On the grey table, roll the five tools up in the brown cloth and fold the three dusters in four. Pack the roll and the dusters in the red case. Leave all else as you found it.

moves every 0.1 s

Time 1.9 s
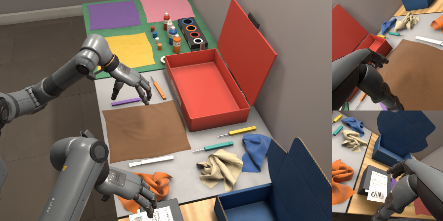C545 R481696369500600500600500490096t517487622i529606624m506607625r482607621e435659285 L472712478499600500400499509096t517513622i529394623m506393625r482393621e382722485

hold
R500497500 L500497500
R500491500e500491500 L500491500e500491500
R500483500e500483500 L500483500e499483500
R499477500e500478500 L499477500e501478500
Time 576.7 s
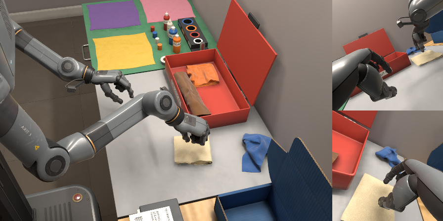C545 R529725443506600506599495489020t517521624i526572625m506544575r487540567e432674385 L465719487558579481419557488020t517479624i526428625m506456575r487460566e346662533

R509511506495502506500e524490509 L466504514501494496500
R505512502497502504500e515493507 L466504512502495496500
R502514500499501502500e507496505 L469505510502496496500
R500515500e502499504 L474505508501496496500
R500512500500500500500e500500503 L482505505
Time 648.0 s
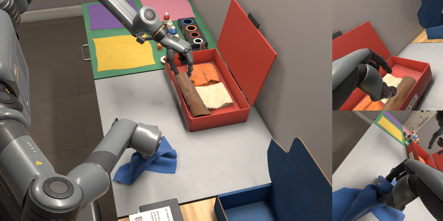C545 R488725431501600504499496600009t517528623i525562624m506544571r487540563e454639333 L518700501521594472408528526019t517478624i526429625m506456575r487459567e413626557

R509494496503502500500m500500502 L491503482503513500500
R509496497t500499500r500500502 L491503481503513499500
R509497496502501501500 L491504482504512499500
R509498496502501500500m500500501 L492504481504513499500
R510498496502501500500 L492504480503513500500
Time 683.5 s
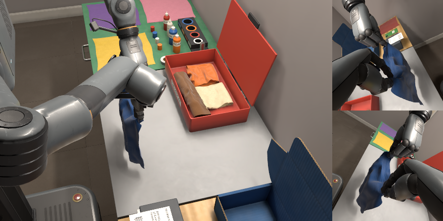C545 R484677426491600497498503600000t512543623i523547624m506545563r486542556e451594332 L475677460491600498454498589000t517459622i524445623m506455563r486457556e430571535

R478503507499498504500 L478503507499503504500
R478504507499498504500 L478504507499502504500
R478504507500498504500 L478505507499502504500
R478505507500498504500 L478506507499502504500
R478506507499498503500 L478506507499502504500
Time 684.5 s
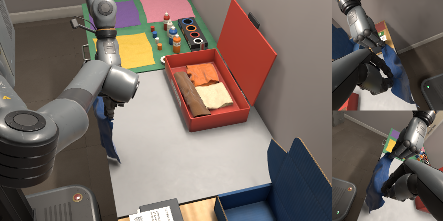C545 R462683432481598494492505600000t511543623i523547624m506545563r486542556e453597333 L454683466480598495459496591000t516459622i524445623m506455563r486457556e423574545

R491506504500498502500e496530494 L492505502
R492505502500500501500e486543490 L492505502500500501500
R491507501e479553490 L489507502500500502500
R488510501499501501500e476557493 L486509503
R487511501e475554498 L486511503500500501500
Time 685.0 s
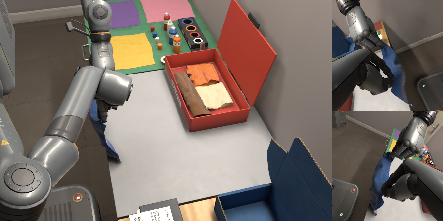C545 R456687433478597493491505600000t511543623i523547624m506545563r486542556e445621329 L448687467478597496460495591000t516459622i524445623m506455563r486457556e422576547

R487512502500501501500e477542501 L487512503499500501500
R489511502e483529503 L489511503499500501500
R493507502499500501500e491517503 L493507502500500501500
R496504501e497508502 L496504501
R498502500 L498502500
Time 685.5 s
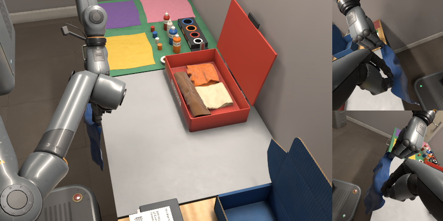C545 R452691434477597493492506600000t511543623i523547624m506545563r486542556e438635330 L443691468477597495460495591000t516459622i524445623m506455563r486457556e421581549

hold
hold
hold
hold
hold
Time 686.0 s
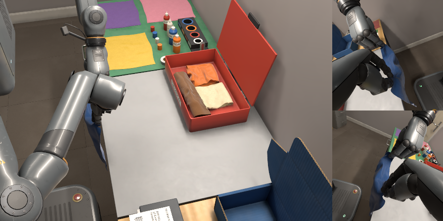C545 R452691434477597493492506600000t511543623i523547624m506545563r486542556e438635330 L443691468477597495460495591000t516459622i524445623m506455563r486457556e421581549

hold
hold
hold
hold
hold
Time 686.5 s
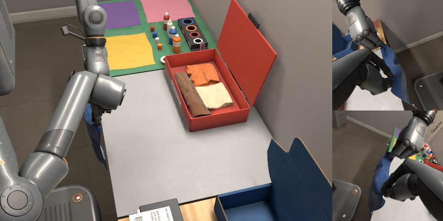C545 R452691434477597493492506600000t511543623i523547624m506545563r486542556e438635330 L443691468477597495460495591000t516459622i524445623m506455563r486457556e421581549

hold
hold
hold
hold
R500502500 L500502500
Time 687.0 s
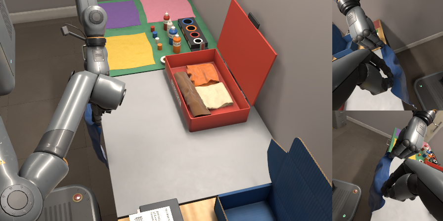C545 R452691434477597493492506600000t511543623i523547624m506545563r486542556e438635330 L443691468477597495460495591000t516459622i524445623m506455563r486457556e421581549

R500505500 L500505500
R500510500 L500510500
R501515500 L501515500
R501519500 L502519500
R502521501 L503521501
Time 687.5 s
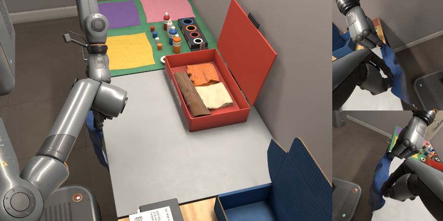C545 R452699434477597492492506599000t511543623i523547624m506545563r486542556e437638331 L444699468476597495460495591000t516459622i524445623m506455563r486457556e424587549

R503521501 L503521501
R504521501 L504521501
R505521501 L505521501
R507520502 L507520501
R510519502 L509519502
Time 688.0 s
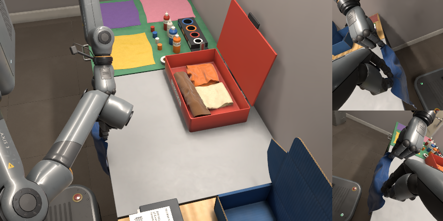C545 R456711435477597493492506600000t511543623i523547624m506545563r486542556e436644334 L447711469476597495460495591000t516459622i524445623m506455563r486457556e426598549

R511518502 L511518503
R514515504 L513515504
R517513504501500498500 L516513504500500499500
R518510504 L518510504500500497500
R519507504501500498500 L519507505501499497500
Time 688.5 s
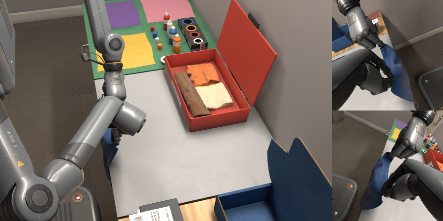C545 R463718436478597493492505600000t511543623i523547624m506545563r486542556e439648339 L454718471478597495460496591000t516459622i524445623m506455563r486457556e428606548

R519505505500500497500 L520505505501499497500
R520505505500500497500 L520505504500500497500
R520504505501500497500 L520504505500500498500
R521503505501500497500 L521503506501500498500
R520503505501500497500 L521503505501500497500
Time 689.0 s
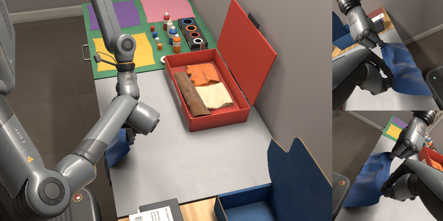C545 R476721440483598494492504600000t511543623i523547624m506545563r486542556e444650344 L467721474483598496459496591000t516459622i524445623m506455563r486457556e430608545

R520503505 L520503504501500497500
R520503505500500498500 L520503505
R521502505501500497500 L521503505500500498500
R521503505501500497500 L521503505500500497500
R521502506 L520502505501500497500
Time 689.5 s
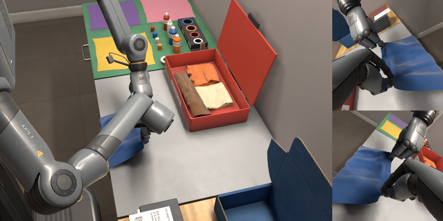C545 R487722443488599496492503600000t512543623i523547624m506545563r486542556e448652350 L479722477487599497459497591000t517459622i524445623m506455563r486457556e432611543

R520502505500501498500 L520501505501500498500
R520501505501500497500 L520501505501500498500
R518501504501500497500 L518501504500500498500
R515500504 L516501504500500498500
R511500502500500499500 L511501503500500498500
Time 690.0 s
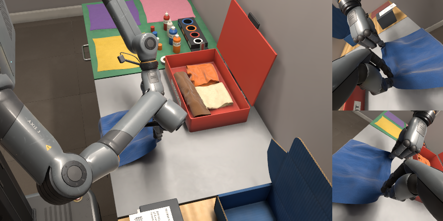C545 R497723445491600497492503600000t512543623i523547624m506545563r486542556e452652356 L489723480491600498459498591000t516459622i524445623m506455563r486457556e434613540

R507500502500500499500 L506500501
hold
hold
L500500500
hold
hold
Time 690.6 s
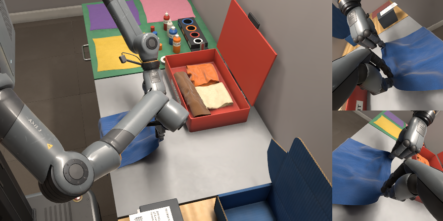C545 R499723446492600497492503600000t512543623i523547624m506545563r486542556e453652357 L490723480492600498459498591000t517459622i524445623m506455563r486457556e434614539

hold
hold
hold
hold
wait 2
R501501500500500499500 L501501500
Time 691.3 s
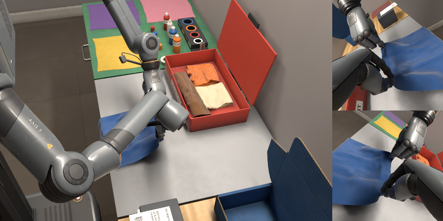C545 R499723446492600497492503600000t512543623i523547624m506545563r486542556e453652357 L490723480492600498459498591000t517459622i524445623m506455563r486457556e434614539

R501503500 L502503501501500499500
R502506500501500498500 L504506501501500497500
R503509501501500496500 L505508501501500496500
R503512501501500495500 L506511501501500496500
R504513501501500495500 L506512502501500496500
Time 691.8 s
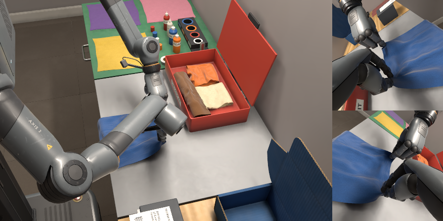C545 R500728446498600498492502600000t512544623i523547624m506545563r486542556e452654357 L493728481497600500459499591000t516459622i524445623m506455563r486457556e434618539

R505513501501500497500 L507513502500500496500
R505513501 L506514501
R504512501 L505513501500500499500
R503510501 L504510501
R501507501 L502507500
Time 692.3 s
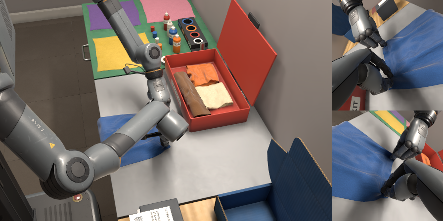C545 R503735447500600499492501600000t513546623i523544623m506545563r486542556e452656361 L496734481500600500459500591000t516459622i524445623m506455563r486457556e433626536

R501504500 L502504500
R500502500
L500501500
hold
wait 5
R500501500 L500501500
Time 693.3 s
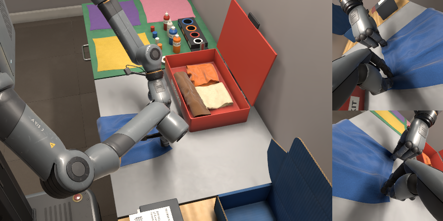C545 R503735447500600499492501600000t512546623i523544623m506545563r486542556e452656362 L496735481500600500459500591000t516459622i524445623m506455563r486457556e433627535

hold
R500501500 L500501500
R500501500
hold
hold
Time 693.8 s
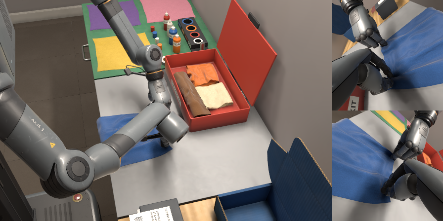C545 R503736446500600499492501600000t512546623i523544623m506545563r486542556e452656362 L496736481500600500459500591000t516459622i524445623m506455563r486457556e433627535

R500500499 L499500502t501495498
R501500497t505501499i500501500m500500502r500500502 L499500503t501500500i500501500m500501503r500501502
R501500496t503488501i501515503m500500505r500499505 L499500503t501510501i501492501m500502507r500501505
R501500496t503480501i502519502m500497508r500500507 L499500503t500516502i501487502m500500508r500502509
R501500496t505479502i502522503m500499508r500497507 L499500504t500515501i501488501m500499507r500502508
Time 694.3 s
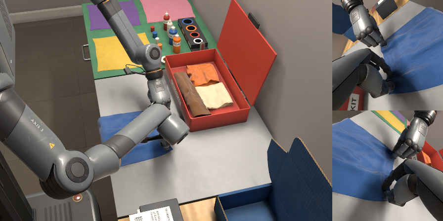C545 R503736445500600499492501600001t515533623i525558624m506543570r487542562e452656361 L495736483500600500459500591008t517471624i525435625m506456571r487459563e433627536

R501500496i501515501m500500506r500499506 L499500504m500500505r500501505
R501499496m500501504r500499503 L499500504t500505500i500497500
R500500497i500504500 L499500503
R500500498 Lm500500501
L500500501t500501500
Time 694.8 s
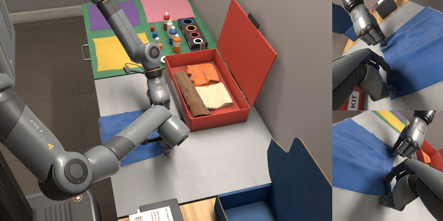C545 R503736443500600499492501600016t517524624i526570625m506544575r487540566e451656360 L495736484500600500459500591017t517477624i526431625m506457575r487460566e432627537

Lt500499500
hold
Ri500499500
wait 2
R500501501498500500500 L500501500
R500502502494500499500 L500503500
R500502502493500499500 L500503500
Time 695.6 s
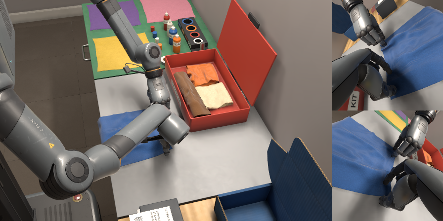C545 R504736444501600495492505600016t517524624i525568625m506544575r487540566e452656361 L495736485500600500459500591016t517476624i526431625m506456575r487460566e432627537

R500503501495500500500i500501500
Ri500502500
L500502500
hold
R500502499i500503501 Lt500501500
hold
Ri500503501
Li500500501
Ri500504501
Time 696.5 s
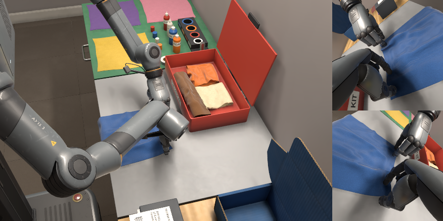C545 R503736444501600491492509599016t517524624i525568625m506544575r487540566e453655362 L495736484500600500459500591016t517477624i525431625m506456575r487460566e432627537

R500503499500500500500
hold
Li500499500
R500502498 Lt500499500
R501502496 L500502500
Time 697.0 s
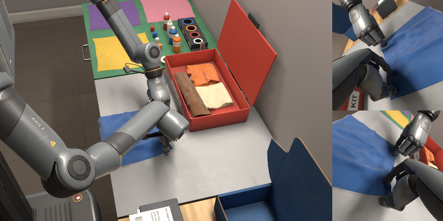C545 R504736443501600491492509599017t517524624i526570625m506544575r487540566e453655362 L495736484500600500459500591016t517477624i525432625m506456575r487460566e432627537

R501502494 Li500498500
R501502493i500502500
R501502493
R501502492i500499500
R501502492
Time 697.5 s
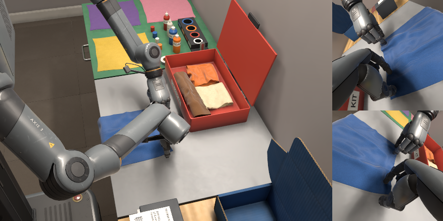C545 R504736440501600491492509599018t517524624i526572625m506544575r487540566e453655360 L495736485500600500459500591016t517476624i526431625m506456575r487460566e432627537

R501502493i500498500
R501502493i500498499
R501502493i500498499 Lt500501500
R500502495
R500501497i500499500
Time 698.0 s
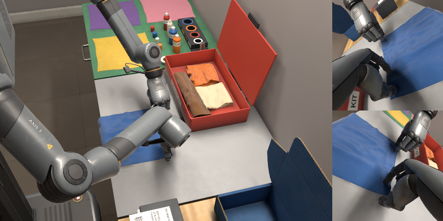C545 R505736437501600491493509599016t517524624i526569624m506544575r487540566e452654358 L495736485500600500459500591016t517477623i526431625m506456575r487460566e432627537

R500501499
hold
hold
R501501500
R502501500 L502501501
R503501501 L503502501
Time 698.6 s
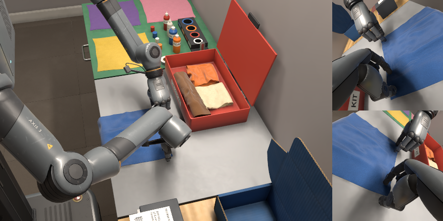C545 R505736437501600491492509599016t517524624i525568624m506544575r487540566e452654358 L496736485500600500459500591017t517477623i526430625m506456575r487460566e432627537

R504501501i500501501 L504502501
Li500499500
R502502500
Lt500499500
hold
Ri500502500 L501501500
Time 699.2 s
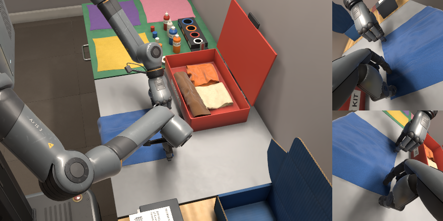C545 R506736438501600491492509599016t517524624i525568625m506544575r487540566e453654359 L496736485500600500459500591017t517477623i526430625m506456575r487460566e432628536

Ri500503500e505494499
R501502500e513484496
Re518478496
R500501500e520475498 Li500501500
Ri500503501e519475500
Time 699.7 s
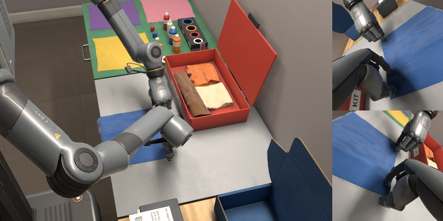C545 R506736438501600491492509599016t517524624i525569625m506544575r487540566e460645358 L496736485500600500459500591016t517476623i526430625m506456575r487460566e432628536

Re518475502
Ri500503501e518476505
Re517476507
Re516477509 Lt500501500
Rt500498500i500505501e514479510 Lt499504500i500497500
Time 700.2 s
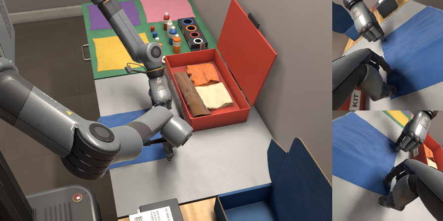C545 R506736437501600491493509599016t517524624i526569625m506544575r487540566e469632360 L497736485500600500459500591016t517476623i526431625m506456575r487460566e432628536

R501498501t500494499i501510500 L501497500t500508500i501493500
R502493501t500494500i501511500 L502493501t500508500i501492500
R501487501501503500500t500496500i500505500e503488496 L502486501500497500500t500504500i500496500
R500482500501507500500i500498500e502483492 L499482501500493500500t500501500
R497482498502511499500 L494482503500489500500t500499500i500501500
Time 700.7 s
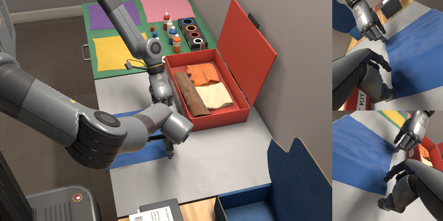C545 R507731438500600492498508600027t517518624i526578625m506544575r487540566e472624360 L497731485500600500454500589027t517484623i526424625m506456575r487460566e432623539

R494484497503515499500 L488484506500485500500
R490486497503516500500 L484486507500484500500t500499500i500501500
R487488497503516500500 L482488506500484500500
R487491497504516500500 L482490504500484500500
R488493496504516499500 L483493502499484500500
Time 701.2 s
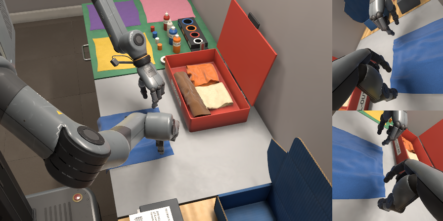C545 R501723436499600497527503596026t517518624i526576625m506544575r487540566e464624348 L489723488500600500430500571026t517483623i526425625m506456575r487460566e424615549

R489495496503516498500 L486495499499485499500
R490496497503517498500 L488496498499485498500
R491497497503517497500 L489497498499485497500
R490497496503516497500 L489497498499484496500
R489497497503516497500 L489497498498484496500
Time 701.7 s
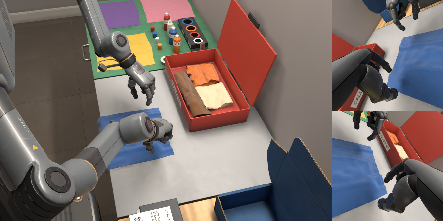C545 R496721434503600503555496583026t517518624i526576625m506544575r487540566e448638338 L482721488505600499412505547026t517483623i526425625m506456575r487460566e414620556

R489498497503516497500 L490498497498485497500
R489498496503516497500 L490498497499485497500e490512502
R488498497503516498500 L489498497499484497500e491510502
R487500497502516498500 L487499497499484497500
R486500497502515497500 L486500496499485496500
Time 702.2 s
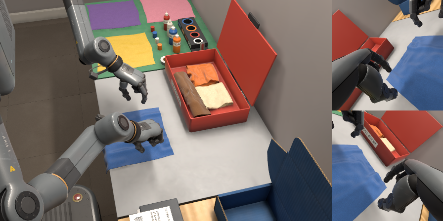C545 R489720433509599506578489562026t517518624i526576625m506544575r487540566e431650335 L476719486511599499402511518026t517483623i526425625m506456575r487460566e407627557

R483500496503514494500e466517501 L483500495499487494500
R481500495504513492500 L480500495499488492500
R478501494505512490500 L477501495500489489500
R475501494505511489500 L474501493501490487500e485523495
R472501494505511489500 L471501492501490487500e486524492
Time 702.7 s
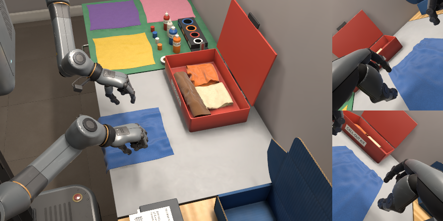C545 R479719430526596511587472540026t517518624i526576625m506544575r487540566e408658336 L465719483528596502404528496026t517483623i526425625m506456575r487460566e399639556

R472502493505510488500 L470502492500491487500e484525491
R471503493504507487500 L470504493501494486500e484523490
R469505494504504486500 L469505493502497485500e485522489
R468508493505501485500 L468508492502499485500e486522488
R466512492505500485500 L467511492502500485500e486523485
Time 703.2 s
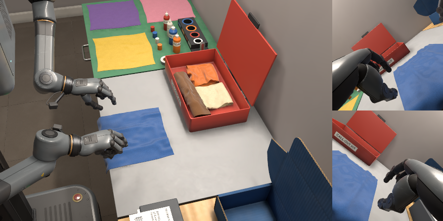C545 R463720426550585515581448525026t517518624i526576625m506544575r487540566e389657337 L449721479553584508417554487026t517483623i526425625m506456575r487460566e391651550

R467514492505499485500 L469514492502500484500e487523482
R470516493505499484500 L472516493502500484500e488523479
R475518495505499484500e510510508 L477517494503500484500e490523478
R480519496505499485500e511515513 L482519495503500485500e490522476
R486524497504500485500 L487524496502500485500e484523472
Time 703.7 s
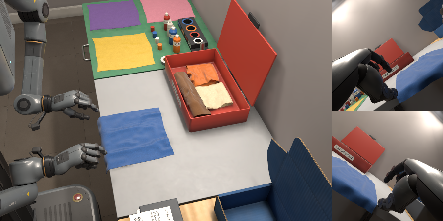C545 R449728422573564523562424519026t517518624i526576625m506544575r487540566e391659340 L435729476576564511437577491026t517483623i526425625m506456575r487460566e384664538

R489528498504500485500 L490528497502500485500e482523468
R494527499504499488500 L494527499502500488500
R500524500502500492500 L500523500501500491500
R505517501501500496500 L505516501
R506510502500500499500 L507510502
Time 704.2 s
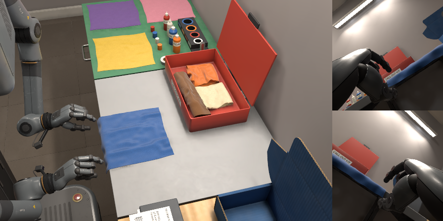C545 R447741422584547527545412514026t517518624i526576625m506544575r487540566e394670354 L434741475588546512454589493026t517483623i526425625m506456575r487460566e379673523

R504504501
L501501501
hold
hold
R501501500 L501500500
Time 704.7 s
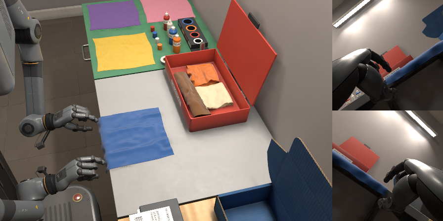C545 R448742422584547526545412514026t517518624i526576625m506544575r487540566e395671355 L435742475587547513454588493026t517483623i526425625m506456575r487460566e379674522

R503501501 L503500501
R505500502 L505500502
R507500502 L506500503
R508500503 L508500504
R509500503 L509500504
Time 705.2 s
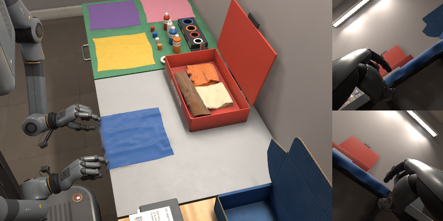C545 R451742423584547526545412514026t517518624i526576625m506544575r487540566e396671355 L438742476587547513454588493026t517483623i526425625m506456575r487460566e381673523

R510500503 L510500503
R510500503 L510500503
R509500503 L509500502
R507500502 L508500502
R505500501 L505500501
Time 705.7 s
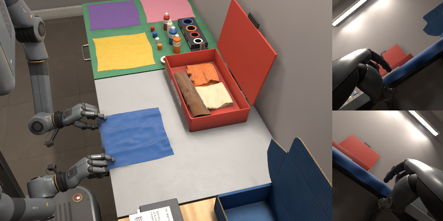C545 R456742425584547526545412514026t517518624i526576625m506544575r487540566e399672356 L443742478587547513454588493026t517483623i526425625m506456575r487460566e383673524

R503500501 L503500501
hold
R500500500
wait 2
R500499500
R500497500 L499498500
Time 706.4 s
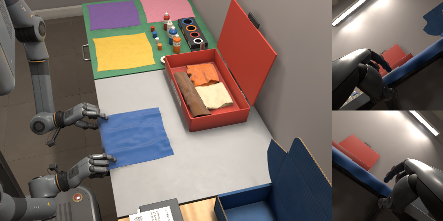C545 R457742425584547526545412514026t517518624i526576625m506544575r487540566e399672356 L443742478587547513453588493026t517483623i526425625m506456575r487460566e383673524

R499496500 L499496500
R498496499 L498495499
R497496499 L497495499
R496495499 L497496499
R497495499 L497496499
